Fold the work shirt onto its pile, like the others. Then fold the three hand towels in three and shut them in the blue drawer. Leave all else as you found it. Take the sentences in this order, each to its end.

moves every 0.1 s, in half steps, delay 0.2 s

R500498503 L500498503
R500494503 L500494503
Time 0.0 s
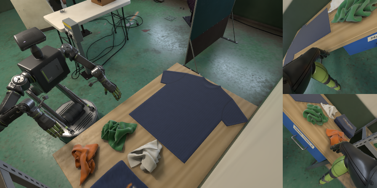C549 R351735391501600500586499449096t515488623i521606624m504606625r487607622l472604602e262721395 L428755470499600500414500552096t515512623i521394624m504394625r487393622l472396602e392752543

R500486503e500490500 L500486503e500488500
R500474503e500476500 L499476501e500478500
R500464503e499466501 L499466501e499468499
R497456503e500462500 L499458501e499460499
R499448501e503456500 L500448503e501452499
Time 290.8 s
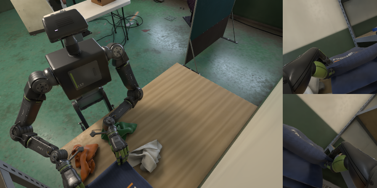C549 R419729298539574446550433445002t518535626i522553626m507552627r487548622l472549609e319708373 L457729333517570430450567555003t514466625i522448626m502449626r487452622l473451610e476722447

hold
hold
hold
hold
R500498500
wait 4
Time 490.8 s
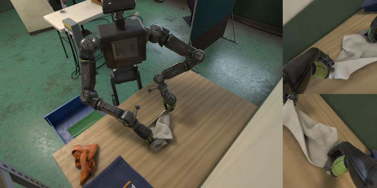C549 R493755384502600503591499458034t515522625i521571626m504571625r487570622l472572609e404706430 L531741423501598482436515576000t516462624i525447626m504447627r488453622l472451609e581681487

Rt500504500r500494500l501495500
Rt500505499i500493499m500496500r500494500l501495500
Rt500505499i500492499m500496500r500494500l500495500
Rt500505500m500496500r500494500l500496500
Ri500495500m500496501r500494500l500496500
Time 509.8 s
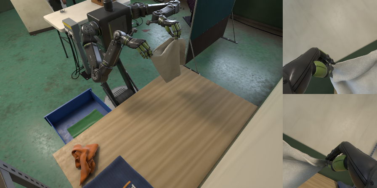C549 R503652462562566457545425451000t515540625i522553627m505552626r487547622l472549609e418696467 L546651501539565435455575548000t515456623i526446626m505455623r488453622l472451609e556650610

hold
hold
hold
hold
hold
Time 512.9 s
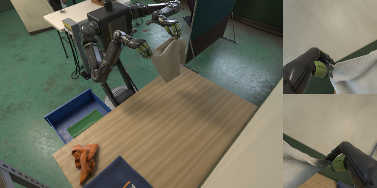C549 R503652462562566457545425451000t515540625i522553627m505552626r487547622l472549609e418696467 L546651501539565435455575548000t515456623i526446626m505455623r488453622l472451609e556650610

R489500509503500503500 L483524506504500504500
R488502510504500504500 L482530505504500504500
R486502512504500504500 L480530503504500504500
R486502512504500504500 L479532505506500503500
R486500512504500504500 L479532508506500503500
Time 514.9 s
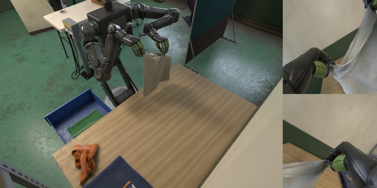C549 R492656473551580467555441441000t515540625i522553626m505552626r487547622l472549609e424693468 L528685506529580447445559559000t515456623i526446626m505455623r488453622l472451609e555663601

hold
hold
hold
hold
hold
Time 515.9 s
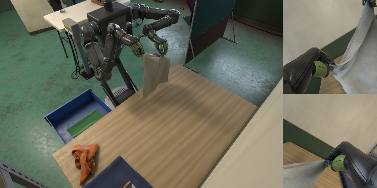C549 R491657474550581468555442440000t515540625i522553626m505552626r487547622l472549609e424693468 L526687507528581448445558560000t515456623i526446626m505455623r488453622l472451609e555665600

hold
hold
hold
hold
hold
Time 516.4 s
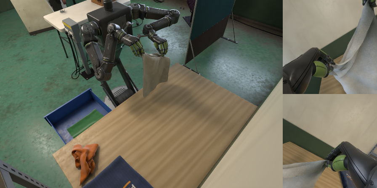C549 R491657474550581468555442440000t515540625i522553626m505552626r487547622l472549609e424693468 L526687507528581448445558560000t515456623i526446626m505455623r488453622l472451609e555665600

hold
hold
hold
hold
hold
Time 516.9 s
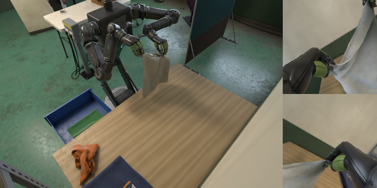C549 R491657474550581468555442440000t515540625i522553626m505552626r487547622l472549609e424693468 L526687507528581448445558560000t515456623i526446626m505455623r488453622l472451609e555665600

hold
R497496500
R497492500499500499500 L499492501
R499486501496500496500 L499484501
R499476501493500493500 L499474501e500480494
R497468503490500490500 L497468500e501476493
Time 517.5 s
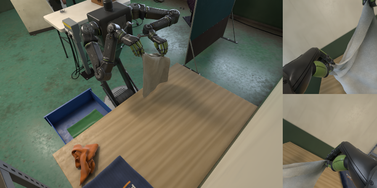C549 R491656473550580468555442440000t515540625i522553626m505552626r487547622l472549609e424693468 L526687507528581448445558560000t515456623i526446626m505455623r488453622l472451609e555664600

R496466502490500490500 L499466499e503478497
R497466500490500490500 L500466500
R497466500490500490500 L500464500500498497500
R499468501490500490500 L499466501
R497474500491500492500 L497472500
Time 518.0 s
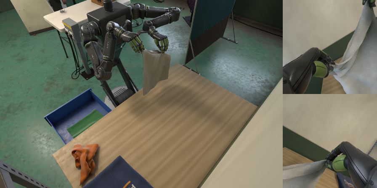C549 R491649473556573462550433446000t515540625i522553626m505552626r487547622l472549609e425690466 L527679506528581448445558560000t515456623i526446626m505455623r488453622l472451609e556659600

R496482502494500494500 L499480501
R497488503
R499494501 L499496501
hold
hold
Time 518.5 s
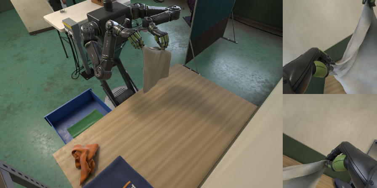C549 R491643473560567457546427450000t515540625i522553627m505552626r487547622l472549609e426688465 L527673506529580448445559559000t515456623i526446626m505455623r488453622l472451609e556656599

hold
hold
hold
hold
hold
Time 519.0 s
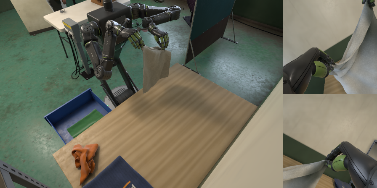C549 R491643473560568457546427450000t515540625i522553627m505552626r487547622l472549609e426688465 L527673506529580448445559559000t515456623i526446626m505455623r488453622l472451609e556656599

hold
hold
hold
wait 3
R497506503501500501500 L496506502
R496516504504500504500 L494516503501500501500
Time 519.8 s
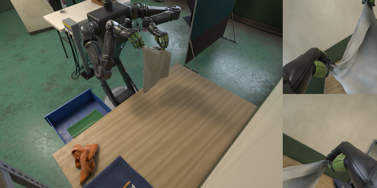C549 R491643473560568457546427450000t515540625i522553627m505552626r487547622l472549609e426688465 L527673506529580448445559559000t515456623i526446626m505455623r488453622l472451609e556656599

R494526503507500507500 L494526503
R494532503509500508500 L494532503
R494536503510500510500 L496538502501502501500e499518507
R497538503512500511500 L496542502e499518507
R499540501510500510500e485516505 L499542501500500503500e497520506
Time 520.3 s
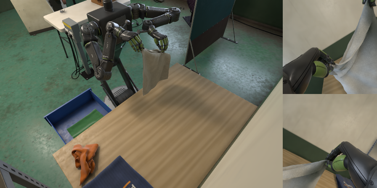C549 R491649474556573461550432446000t515540625i522553627m505552626r487547622l472549609e425690466 L526680507528581448444558560000t515456623i526446626m505455623r488453622l472451609e556660599

R500540500509500508500 L500542500
R503540494506500506500 L504540496
R507542490 L507540493
R511538486501500501500 L510538487
R512534484501500501500 L512536484
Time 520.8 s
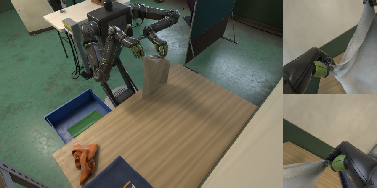C549 R491661473551580467555441441000t515540625i522553626m505552626r487547622l472549609e421696468 L527692506527582449444556560000t515456623i526446626m505455623r488453622l472451609e555665600

R517532483501500501500 L518532481
R519530480501500501500 L521528478e498506496
R521526475501500501500 L522526477e498504493
R522524474 L523524475e497504489
R523524473 L522524474
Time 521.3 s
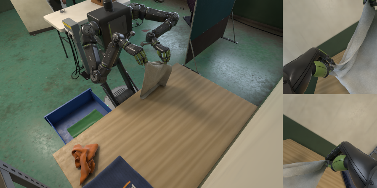C549 R496671468549581468556443440000t515540625i522553626m505552626r487547622l472549609e414702471 L532701501527582449444556560000t515456623i526446626m505455623r488453622l472451609e554670600

R523524473 L522522474500500500500
R522524474 L522522477
R522522477500500500500 L522522477
R523522475 L521522478501500501500
R522522474 L521522478
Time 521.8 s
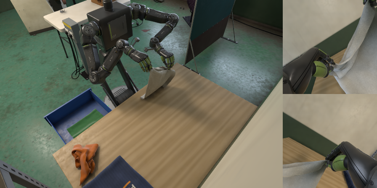C549 R503678460549581469556443440000t515539625i522553626m505552626r487547622l472549609e411704472 L539708493527582449444556561000t515456623i526446626m505455623r488453622l472451609e553672598

R522524474 L521522478
R522524474501500499500 L519522480
R522522474 L519522480500500500500e498500484
R522522474 L519522480e497502483
R522524474 L519520480
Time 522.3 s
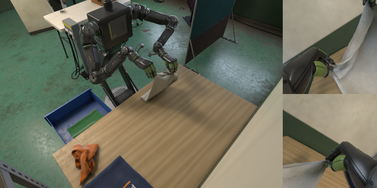C549 R510685453549582469556444440000t515539625i522553626m505552626r487547622l472549609e411705473 L544715487526582450443555561000t515456623i526446626m505455623r488453622l472451609e552675595

R521524475 L518522481501500501500
R522524477 L518522481
R523524475 L519522483
R522524474e508496497 L518522481
R521524475 L518522481500500500500
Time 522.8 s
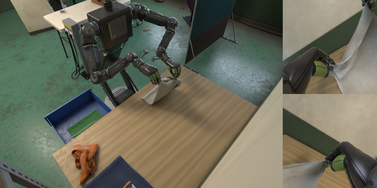C549 R517692446549582469556444440000t515539625i522553626m505552626r487547622l472549609e412706474 L550722481525583450443554562000t515456623i526446626m505455623r488453622l472451609e551676591

R521524475 L517522483
R522524477 L517522483
R522524477 L515522484501500501500
R521526475 L517520485e494502480
R519526477 L515520484
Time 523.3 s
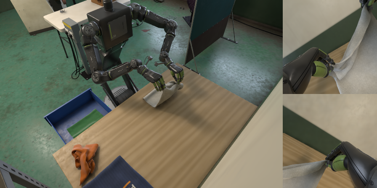C549 R523699438549582469556444440000t515539625i522553626m505552626r487547622l472549609e415706474 L555729476525583451443554562000t515456623i526446626m505455623r488453622l472451609e549680587

R519528477 L517520483
R518528478 L515522484
R518528478 L517522485
R521528478 L514522486
R521528478 L514522486
